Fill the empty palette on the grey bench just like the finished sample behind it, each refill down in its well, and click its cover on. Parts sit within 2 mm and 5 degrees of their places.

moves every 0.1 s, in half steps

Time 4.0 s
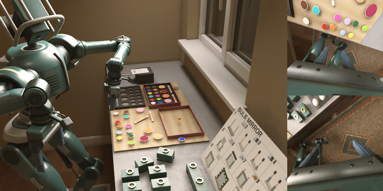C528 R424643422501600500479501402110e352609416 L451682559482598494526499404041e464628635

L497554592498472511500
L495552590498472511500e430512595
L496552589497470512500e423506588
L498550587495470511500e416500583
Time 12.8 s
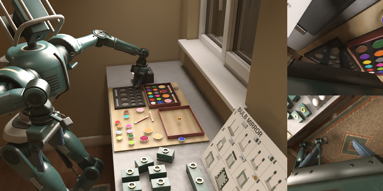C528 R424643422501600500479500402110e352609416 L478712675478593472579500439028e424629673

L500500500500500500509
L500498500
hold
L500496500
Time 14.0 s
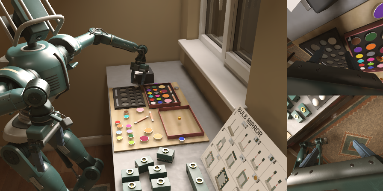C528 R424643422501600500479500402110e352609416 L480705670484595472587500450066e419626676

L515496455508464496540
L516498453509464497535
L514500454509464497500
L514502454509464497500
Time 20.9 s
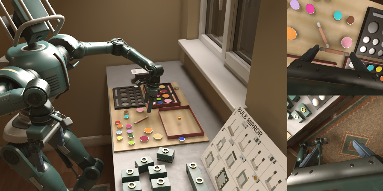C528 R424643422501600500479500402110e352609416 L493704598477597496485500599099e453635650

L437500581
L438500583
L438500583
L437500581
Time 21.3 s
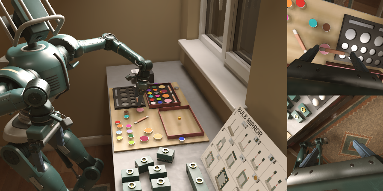C528 R424643422501600500479500402110e352609416 L480704616477597496485500599099e438632666

L437500581
L437500581
L439500582
L439500582
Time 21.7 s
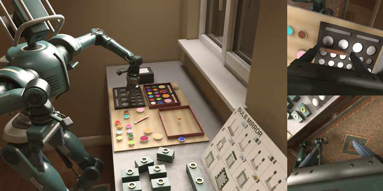C528 R424643422501600500479500402110e352609416 L466704634476597496485500599099e419627675

L439500582
L438500579499500502500
L441500574
L449500567
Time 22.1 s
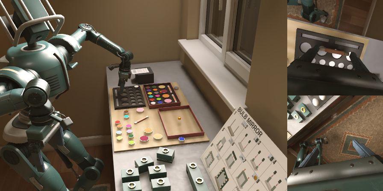C528 R424643422501600500479500402110e352609416 L454704650476597496485500599099e402620680

L461500551
L469500539e463492502
L483508522
L496514507
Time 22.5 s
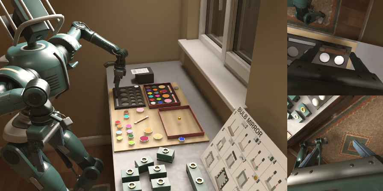C528 R424643422500600500479500402110e352609416 L446705661476597496485500599099e394618680

L500514500
L503508499
hold
hold
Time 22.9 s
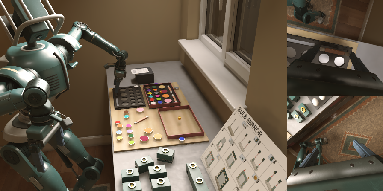C528 R424643422501600500479500402110e352609416 L446707661476597496485500599099e395618680

L500500500
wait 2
L499510497493498500500
L499520494487498498500
L499520497489498498500
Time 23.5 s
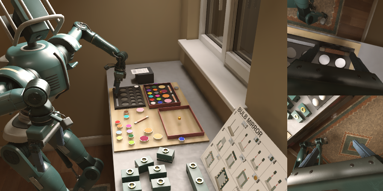C528 R424643422500600500479500402110e352609416 L446710660477597490484506599099e396618680

L500514500494500498500
L499508502
L499504504500500500500
L499504504504500501500
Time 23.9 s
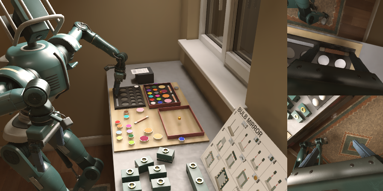C528 R424643422501600500479500402110e352609416 L446712661477597489484507598099e396618680

L499504502507500500500
L500504500509500501500
L500504500509498501500
L501504498506498502500
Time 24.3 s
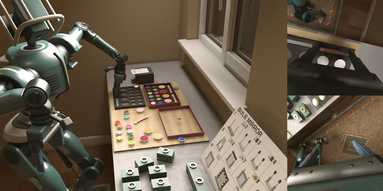C528 R424643422501600500479500402110e352609416 L446712660476597494484502599099e397618680

hold
L502500501500500500500
L502500501
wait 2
L502500501500500500510
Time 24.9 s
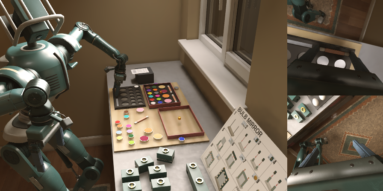C528 R424643422501600500479500402110e352609416 L446713660476597495484501599099e398619680

L500498500500500500506
hold
L500496500
L500486500
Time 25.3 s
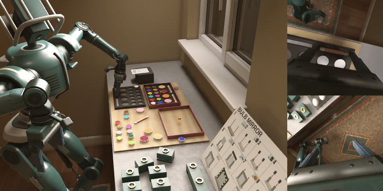C528 R424643422501600500479500402110e352609416 L446712660476597495484501599105e398619680

L501476498500502500460
L504474493501510498460
L508480484501520496460
L515486474501530496460
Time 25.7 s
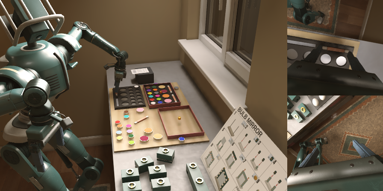C528 R424643422501600500479500402110e352609416 L447707659477597498492500600078e396618680

L520490466499536494460
L523492462499538494460
L523494462499536494465
L521498461499536494500
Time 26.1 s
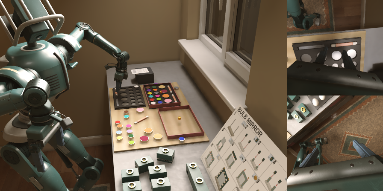C528 R424643422501600500479500402110e352609416 L451705651481598503519501598042e401619680

L524500461497538493500
L524500461497538493500
L521500461497536493500
L523500462497536493500
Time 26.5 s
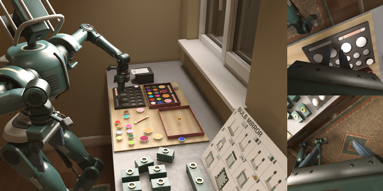C528 R424643422500600500479500402110e352609416 L456705642487599506546500589025e407621679

L524500461496536495500
L522500459496536495500
L522500459496538495500
L522500459495536497500
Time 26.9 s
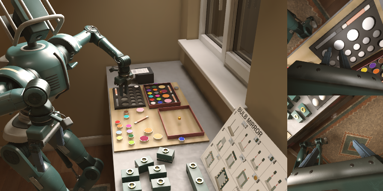C528 R424643422501600500479500402110e352609416 L461705633493600506570500572025e413624677

L522500459495536497500
L524500461495536497500
L523500458493538496500
L523500458493536496500
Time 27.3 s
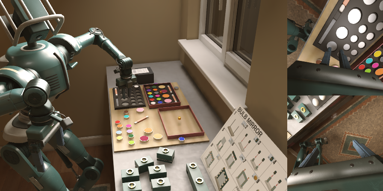C528 R424643422501600500479500402110e352609416 L466705624497600504587501549025e420627675

L520500458495536497500
L522500459494536498500
L522500459494536498500
L520500458494536498500
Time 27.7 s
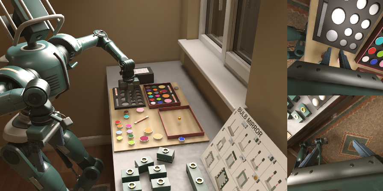C528 R424643422501600500479500402110e352609416 L471705615500600500597500524025e427630672

L520500458494538498500
L520500458493538500500e534504482
L520500458493536500500
L520500458493536500500
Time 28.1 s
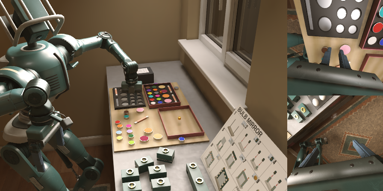C528 R424643422501600500479500402110e352609416 L475705605499600495600500495025e434631668

L520500458493536500500
L520500458494536501500
L520500458494538501500
L520500458493538503500
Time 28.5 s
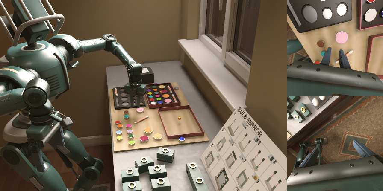C528 R424643422501600500479500402110e352609416 L480705596497600491594500467025e441633662

L518500459493536503500
L518500459493536503500
L517500461495536504500
L517500463495538504500
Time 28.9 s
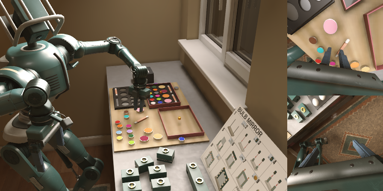C528 R424643422501600500479500402110e352609416 L484705587491599488582501442025e448636655

L517500468495536504500
L513498473495530504500
L509500479496524502500e519496479
L505508489
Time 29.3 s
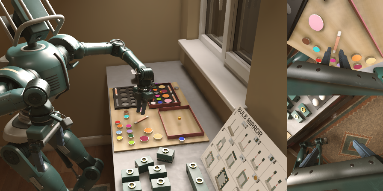C528 R424643422501600500479500402110e352609416 L487705581486598488566500424025e454636649

L501514498500504500500
L497512501
L500508500
L500504500
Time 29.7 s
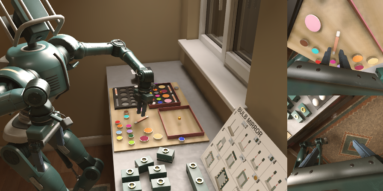C528 R424643422501600500479500402110e352609416 L487707580485598488564500423025e454637648

hold
hold
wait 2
L500502500
hold
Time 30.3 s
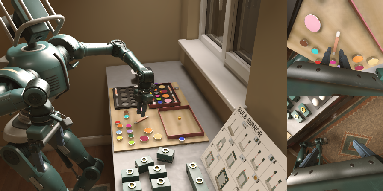C528 R424643422501600500479500402110e352609416 L487708581485598488564500423025e454637648

hold
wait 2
L502512501500496500500
L503524502500492500500
L502528504
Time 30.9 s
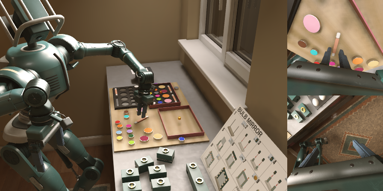C528 R424643422501600500479500402110e352609416 L487710581486598488566500425025e454638648

L499524502
L498518499
L500510500
L502504501
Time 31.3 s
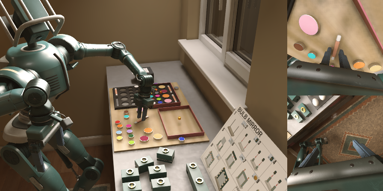C528 R424643422501600500479500402110e352609416 L487714581486598487567500426025e454640648

hold
hold
L501500498500500500484
hold
